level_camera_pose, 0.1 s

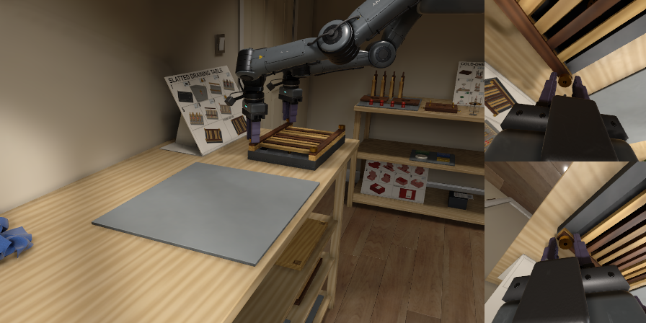R 192 392 1680, 0 100 0, 50 0 -87, 33. L 38 391 1388, 0 100 0, 31 0 -95, 33. Base. Camera 469, 0 32 95, 100 0 0
R548598670500600500550500413033 L510598597500600500531500405033 B500500500

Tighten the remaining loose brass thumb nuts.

R548598670500600500579500438033 L510598597500600500565500424033
